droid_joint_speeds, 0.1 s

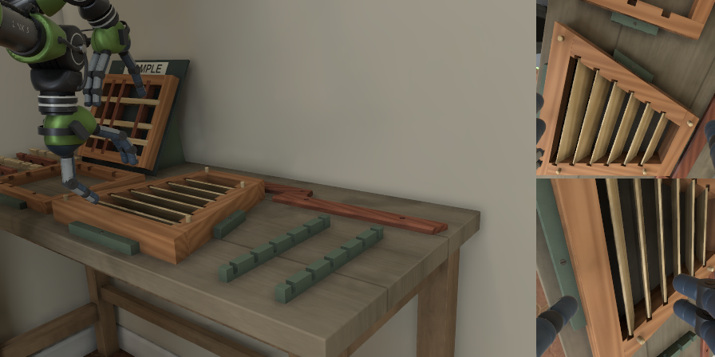R joints -24 -46 122 4 -81 36, 218 -198 126, 55 -11 -83, 81 -18 56, 78, tips 0 -48 146, 12 46 147, -12 47 147. L joints -51 1 110 -31 -85 -132, 391 -66 248, 1 0 -100, 100 3 1, 126, tips 0 75 145, 12 -74 147, -12 -74 147. Torso joints 842. Base. Camera -423 -893 356, 83 48 -27, 49 -87 -5

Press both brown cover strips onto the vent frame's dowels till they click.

[-0.25, 0.00, 0.00, -0.02, 0.02, 0.26, 0.38, 0.000, 0.000, 0.000, 0.000, 0.000, 0.000, 0.000, 0.000, 0.000, 0.01, -0.03, 0.04, 0.00, 0.00, 0.00, 0.00, 0.000, 0.000, 0.000, 0.000, 0.000, 0.000, 0.000, 0.000, 0.000, 0.000, 0.062, -0.077, -0.42]
